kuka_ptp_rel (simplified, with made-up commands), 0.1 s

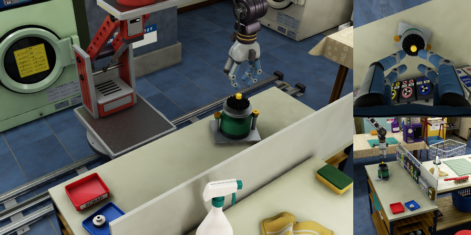R joints -3 51 92 0 37 -73, 788 28 229, 0 0 -100, 25 97 0, 25, tips 18 -21 147, 18 20 147, -18 20 147, -18 -21 147. Torso joints 565. Base. Camera 1536 -772 911, -64 46 -61, 58 81 0

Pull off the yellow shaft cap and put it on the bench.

PTP_REL {A1 -0.07, A2 1.18, A3 -1.19, A4 0.00, A5 0.04, A6 0.58}
GRIP(25.4)
